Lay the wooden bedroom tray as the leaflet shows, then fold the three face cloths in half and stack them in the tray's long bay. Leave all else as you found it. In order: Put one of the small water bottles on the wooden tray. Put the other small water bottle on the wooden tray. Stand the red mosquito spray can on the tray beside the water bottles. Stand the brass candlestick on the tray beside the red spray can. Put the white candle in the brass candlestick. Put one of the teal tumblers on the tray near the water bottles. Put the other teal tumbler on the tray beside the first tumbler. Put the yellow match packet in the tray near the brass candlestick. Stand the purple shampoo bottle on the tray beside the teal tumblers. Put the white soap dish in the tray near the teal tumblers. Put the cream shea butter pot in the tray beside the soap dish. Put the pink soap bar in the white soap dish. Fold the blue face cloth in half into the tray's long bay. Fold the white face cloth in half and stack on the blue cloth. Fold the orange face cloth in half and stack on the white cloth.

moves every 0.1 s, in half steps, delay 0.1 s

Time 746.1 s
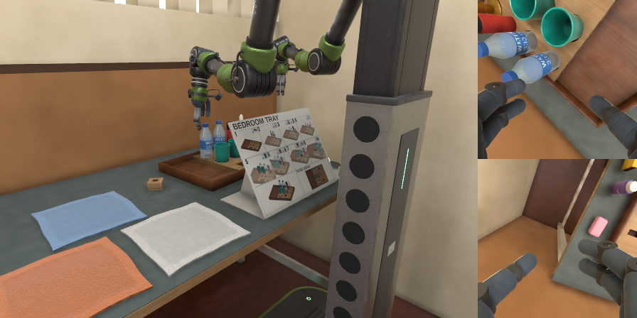C518 R557544663500600499471499404043t500470645i512530647m488529647e585506569 L463560552498588547487547413066t500542645i512459646m488459646e512516468

L453500469511450491500
L455502467511450491500
L458504468508452491500
L470502476506464492500
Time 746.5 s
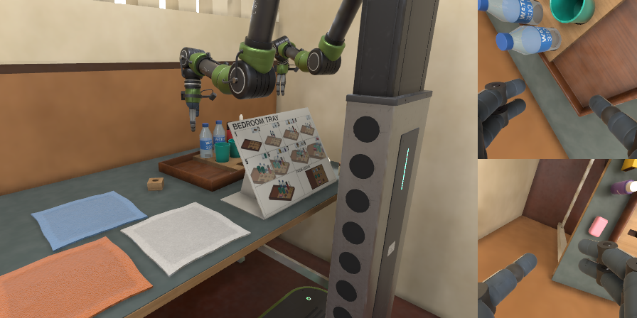C518 R557544663500600499471499404043t500470645i512530647m488529647e585506569 L455560547488585551515552416066t500542645i512459646m488459646e511516465

hold
L494500492
hold
hold
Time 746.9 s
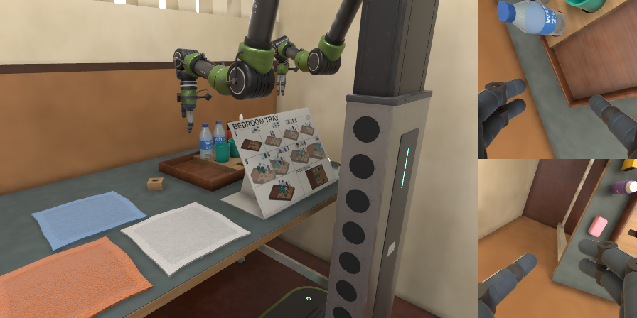C518 R557544663500600499471500404043t500470645i512530647m488529647e585506569 L453561545485585551524553419066t500542645i512459646m488459646e511516465

hold
L490500488503484497500
L479504478503470495500
L470506470506458492500
L468508464507452489500
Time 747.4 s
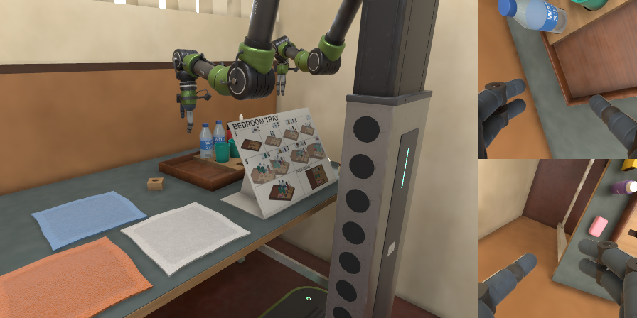C518 R557544663500600499471499404043t500470645i512530647m488529647e585506569 L450561543481585550534553423066t500542645i512459646m488459646e511516464

L468508462507450489500
L470508460505450488500
L471508459505450488500
R502498496t500502500i500497500m500498500 L474508459504448486500
